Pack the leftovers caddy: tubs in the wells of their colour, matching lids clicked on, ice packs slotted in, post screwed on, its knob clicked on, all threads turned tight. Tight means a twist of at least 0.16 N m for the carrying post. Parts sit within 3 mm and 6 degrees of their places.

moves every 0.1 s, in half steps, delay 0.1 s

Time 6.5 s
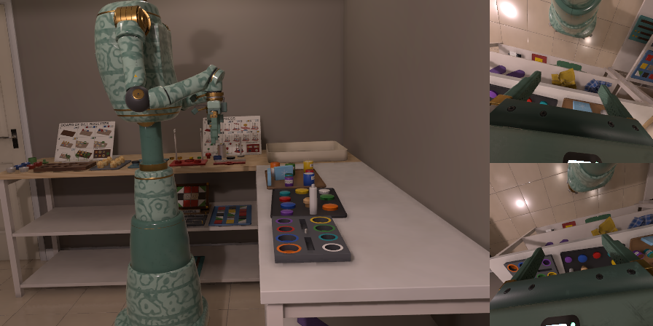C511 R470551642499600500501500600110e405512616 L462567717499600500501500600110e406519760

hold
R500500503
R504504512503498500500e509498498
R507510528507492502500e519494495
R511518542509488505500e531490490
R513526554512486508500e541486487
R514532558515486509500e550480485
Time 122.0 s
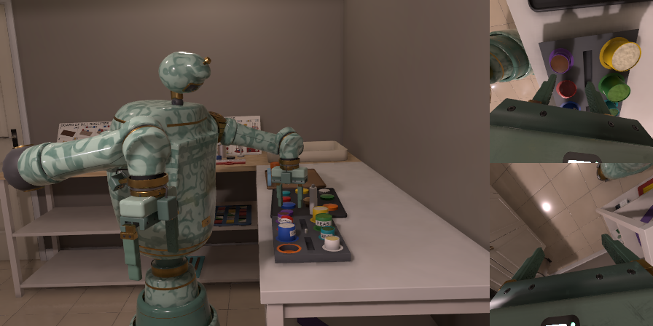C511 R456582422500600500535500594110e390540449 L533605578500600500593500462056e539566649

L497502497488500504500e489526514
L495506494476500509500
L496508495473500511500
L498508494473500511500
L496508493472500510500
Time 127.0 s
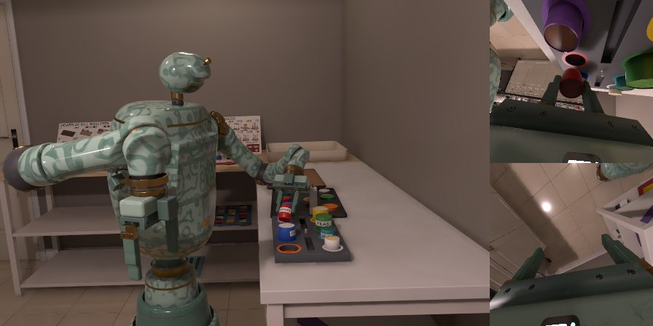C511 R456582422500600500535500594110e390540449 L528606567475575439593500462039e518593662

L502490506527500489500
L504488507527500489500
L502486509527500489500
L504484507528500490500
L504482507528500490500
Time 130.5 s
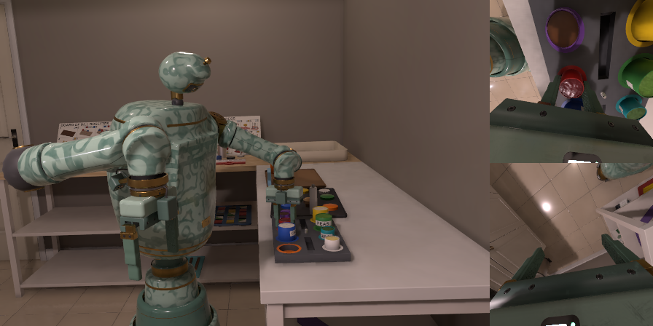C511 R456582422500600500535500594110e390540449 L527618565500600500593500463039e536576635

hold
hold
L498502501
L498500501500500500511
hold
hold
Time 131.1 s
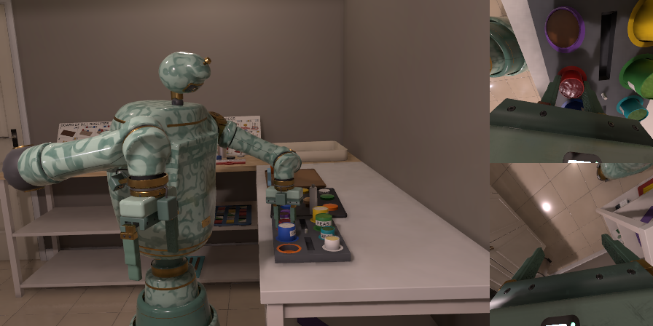C511 R456582422500600500535500594110e390540449 L527619565500600500593500463050e536576636

hold
L500494500
L500474500
L500448503
L503420510e524438501
L509406521e524426511
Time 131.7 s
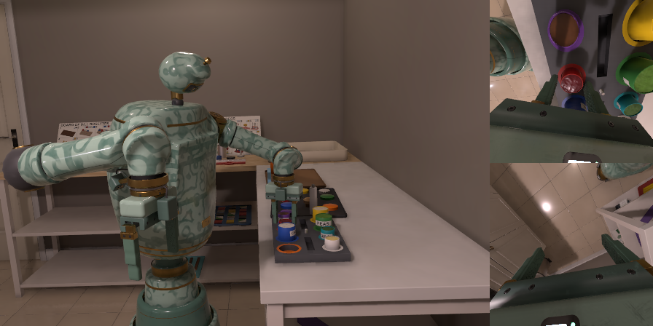C511 R456582421500600500535500594110e390540449 L527611566500600500593500463050e540568636

L518414544e519430539
L528432570e507444566
L536458589e492468589
L541480598e480488599
L542494602e470498602
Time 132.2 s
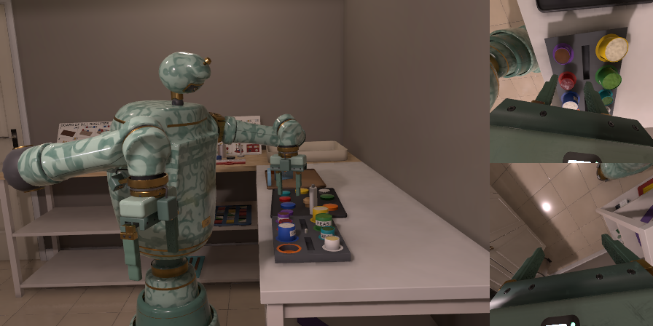C511 R456582422500600500535500594110e390540449 L535593582500600499593499463050e540556654

L545498603e462500598
L543498604e456498592
L542498602e453496588
L542498602e449494580
L542498602
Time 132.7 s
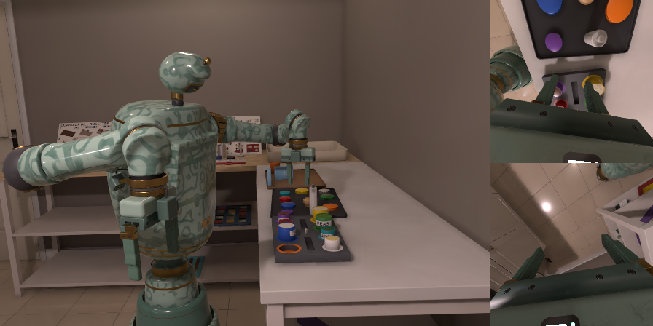C511 R456582422500600500535500594110e390540449 L546592609500600499593499462050e528556679

L543498604
L543498604
L544498601
L542498600
L544498601
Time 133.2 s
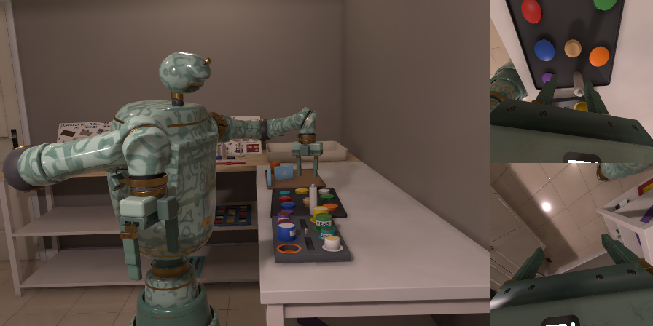C511 R456582422500600500535500594110e390540449 L558592637500600499593500462050e514551694

L542498602
L542498602501500502500
L542498600
L542498600
L544496601
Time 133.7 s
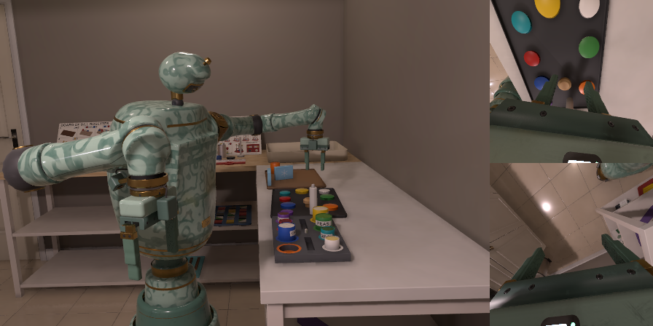C511 R456582422500600500535500594110e390540449 L570591664499600500593501462050e508547700

L542498600
L542498600
L544496598
L543496594
L535498575
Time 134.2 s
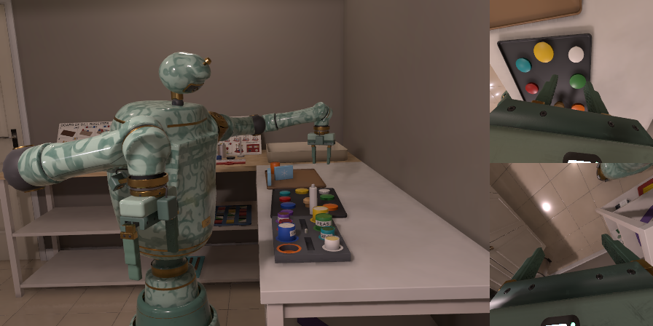C511 R456582422500600500535500594110e390540449 L581590691499600499593500462050e512549696

L525500552
L513498525
L504498507
hold
hold
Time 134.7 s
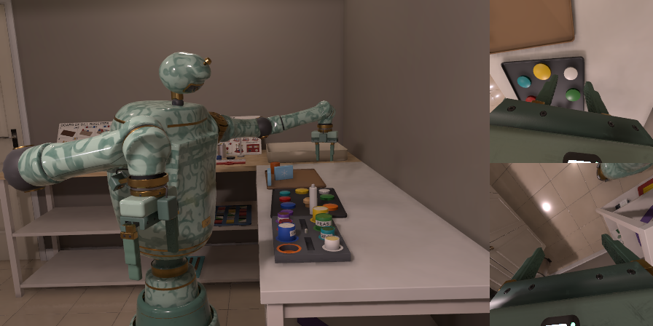C511 R456582422500600500535500594110e390540449 L585590701500600500593500462050e515550694

hold
hold
L502500499
hold
hold
hold
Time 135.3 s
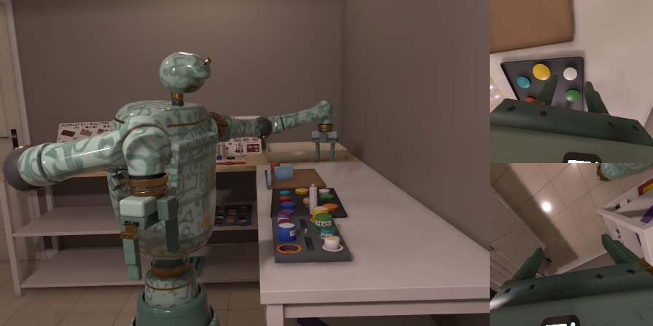C511 R456582422500600500535500594110e390540449 L586590701500600500593500462050e516550693

B500502502
B499508507
B497516515
B495525523
B493533530
B492539536
